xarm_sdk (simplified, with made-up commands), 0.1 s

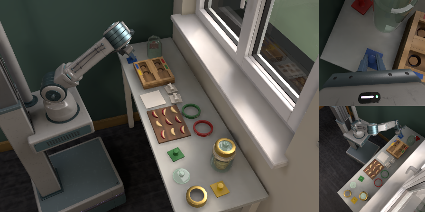R 546 254 30, 45 12 -88, 26 -96 0, 23. Base. Camera 26 -1118 1079, 32 63 -71, 89 -46 -1
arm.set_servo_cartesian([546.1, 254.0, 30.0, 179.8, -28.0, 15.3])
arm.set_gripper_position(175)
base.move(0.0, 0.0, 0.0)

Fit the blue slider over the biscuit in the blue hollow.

arm.set_servo_cartesian([546.1, 254.1, 33.8, 179.9, -28.0, 15.3])
arm.set_gripper_position(128)
